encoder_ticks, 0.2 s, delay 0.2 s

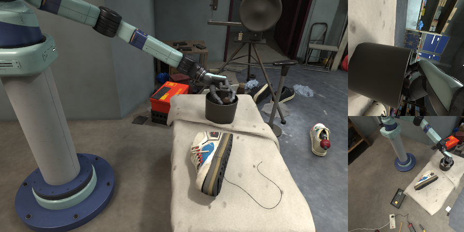R joints -39 118 -80 43 6 23 39, 771 14 522, 23 -84 -50, 97 23 5, 23, tips 13 27 124, 24 64 125, 7 66 125, -10 42 56, -22 42 51. Camera 534 -874 1051, 2 83 -56, 100 -3 0
1603,3391,1139,2542,2115,2308,2497,23,13,27,124,24,64,125,7,66,125,-10,42,56,-22,42,51

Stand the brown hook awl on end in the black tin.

1605,3390,1145,2537,2102,2309,2506,8,16,44,119,23,56,123,5,59,122,-11,42,56,-22,42,51
